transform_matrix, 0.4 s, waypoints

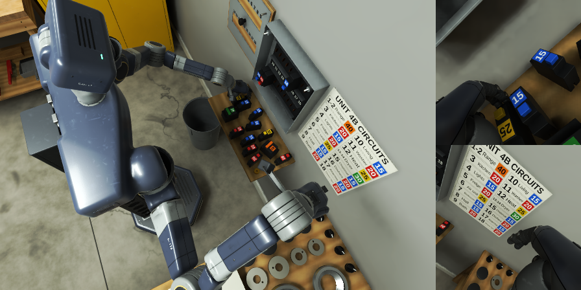R 399 -439 1337, 0 0 -100, 100 0 0, 96, tips 15 -12 123, 24 105 124, 6 106 125, -10 40 66, -21 39 60. L 596 138 902, 1 -1 -100, -99 14 -1, 68, tips 15 -7 125, 24 -90 125, 6 -90 125, -10 -40 61, -21 -39 56. Base. Camera 141 -443 1989, 20 34 -92, 90 -44 3
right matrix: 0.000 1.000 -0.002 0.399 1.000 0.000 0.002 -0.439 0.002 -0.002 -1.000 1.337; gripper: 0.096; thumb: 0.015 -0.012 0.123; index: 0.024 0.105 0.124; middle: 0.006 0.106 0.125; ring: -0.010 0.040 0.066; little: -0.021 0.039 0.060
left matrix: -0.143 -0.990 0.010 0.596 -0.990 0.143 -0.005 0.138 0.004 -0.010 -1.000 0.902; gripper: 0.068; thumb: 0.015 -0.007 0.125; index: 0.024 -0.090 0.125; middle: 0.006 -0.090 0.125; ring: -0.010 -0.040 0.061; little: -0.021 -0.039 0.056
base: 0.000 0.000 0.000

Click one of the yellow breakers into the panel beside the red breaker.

right matrix: 0.000 1.000 -0.002 0.399 1.000 0.000 0.002 -0.439 0.002 -0.002 -1.000 1.338; index: 0.023 0.106 0.124
left matrix: -0.143 -0.964 0.226 0.591 -0.990 0.139 -0.033 0.138 0.000 -0.229 -0.974 0.933; gripper: 0.053; thumb: 0.022 -0.073 0.096; index: 0.022 -0.055 0.119; middle: 0.005 -0.056 0.116; ring: -0.010 -0.041 0.057; little: -0.021 -0.040 0.053
